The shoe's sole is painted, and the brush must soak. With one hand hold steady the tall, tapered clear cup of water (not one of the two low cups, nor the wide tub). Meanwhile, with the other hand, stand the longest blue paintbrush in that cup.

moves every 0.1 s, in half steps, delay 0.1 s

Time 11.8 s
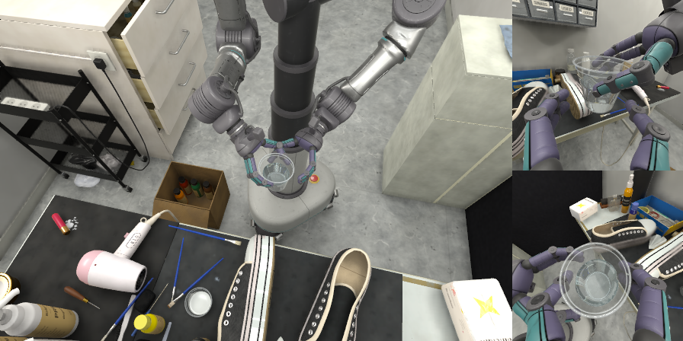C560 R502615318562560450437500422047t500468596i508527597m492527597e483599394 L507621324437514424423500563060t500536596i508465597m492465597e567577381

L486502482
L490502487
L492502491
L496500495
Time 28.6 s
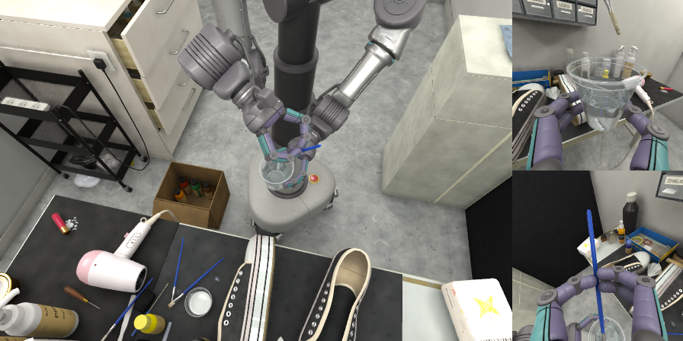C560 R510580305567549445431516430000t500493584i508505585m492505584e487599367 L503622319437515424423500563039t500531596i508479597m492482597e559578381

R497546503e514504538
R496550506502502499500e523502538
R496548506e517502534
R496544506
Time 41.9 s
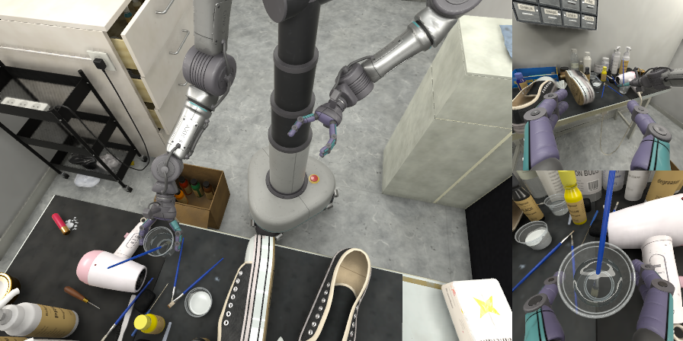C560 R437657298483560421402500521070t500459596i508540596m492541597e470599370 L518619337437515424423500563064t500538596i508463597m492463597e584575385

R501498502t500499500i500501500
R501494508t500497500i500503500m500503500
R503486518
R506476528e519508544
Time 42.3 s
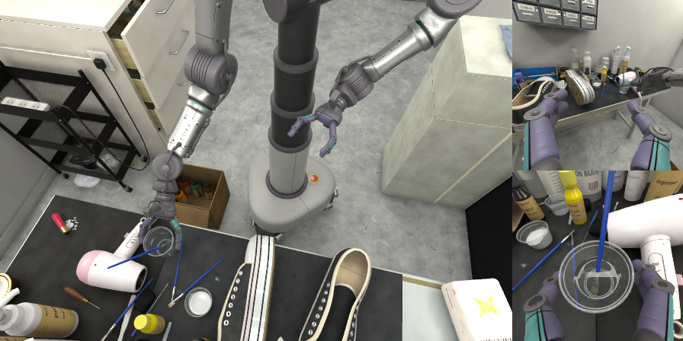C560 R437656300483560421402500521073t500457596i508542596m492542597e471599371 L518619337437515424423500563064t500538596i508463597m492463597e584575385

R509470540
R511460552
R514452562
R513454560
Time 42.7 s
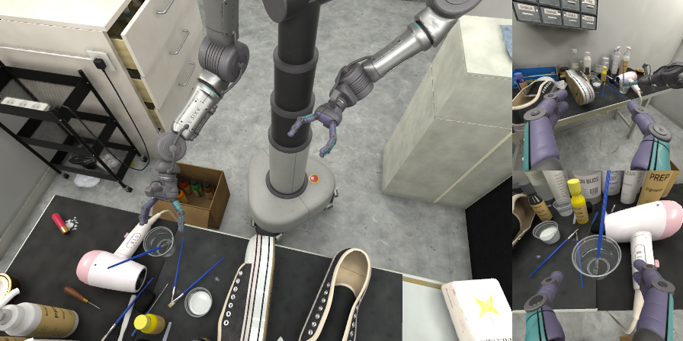C560 R439649309483560422402500521076t500456596i508543596m492544597e476601381 L518619337437515424423500563064t500538596i508463597m492463597e584575385

R510462548
R508474534
R505482522e505494526
R502490510e498496516
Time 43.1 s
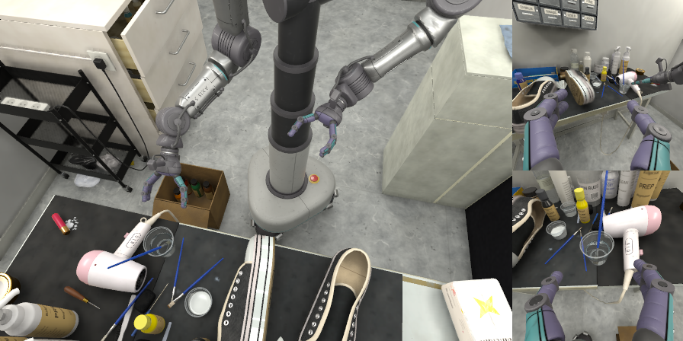C560 R441642318483560422402500521076t500456596i508543596m492544597e483600392 L518619337437515424423500563064t500538596i508463597m492463597e584575385

hold
hold
hold
R500500500
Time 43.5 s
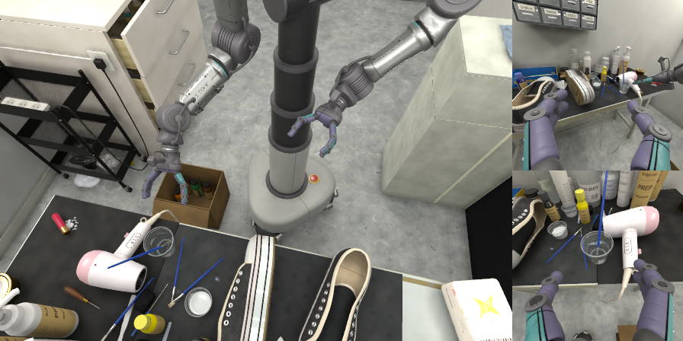C560 R441641319483560421402500521076t500456596i508543596m492544597e483599394 L518619337437515424423500563064t500538596i508463597m492463597e584575385

hold
hold
hold
hold
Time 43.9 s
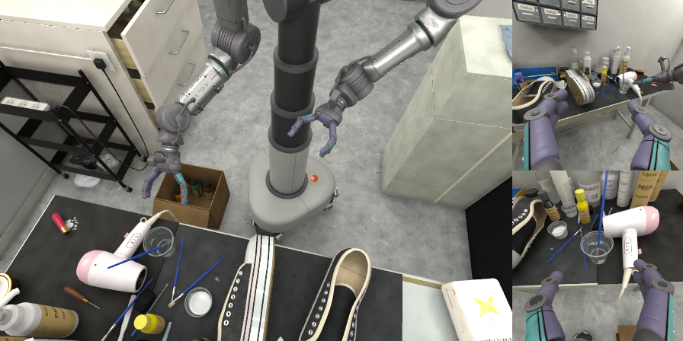C560 R441641319483560421402500521076t500456596i508543596m492544597e482599394 L518619337437515424423500563064t500538596i508463597m492463597e584575385

hold
hold
hold
hold
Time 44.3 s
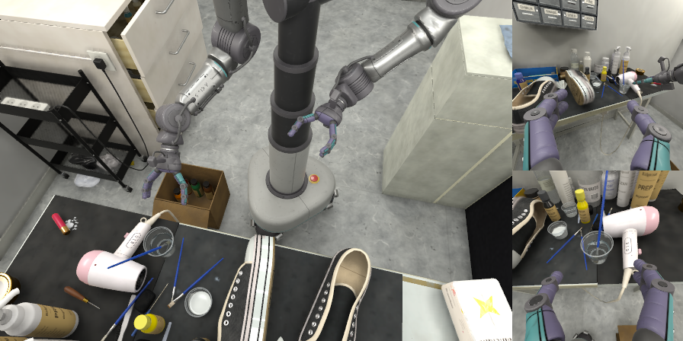C560 R441641319483560421402500521076t500456596i508543596m492544597e482599394 L518619337437515424423500563064t500538596i508463597m492463597e584575385

hold
hold
hold
hold
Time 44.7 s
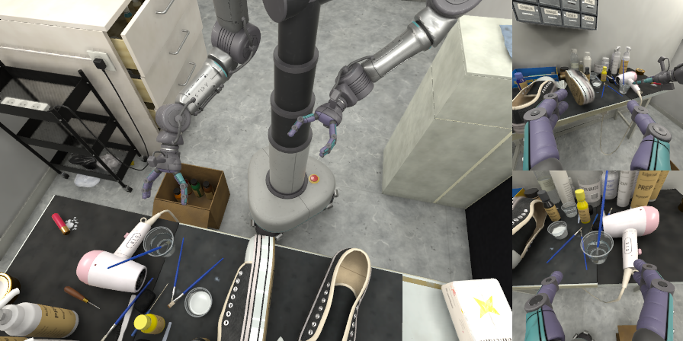C560 R441641319483560421402500521076t500456596i508543596m492544597e482599394 L518619337437515424423500563064t500538596i508463597m492463597e584575385

done
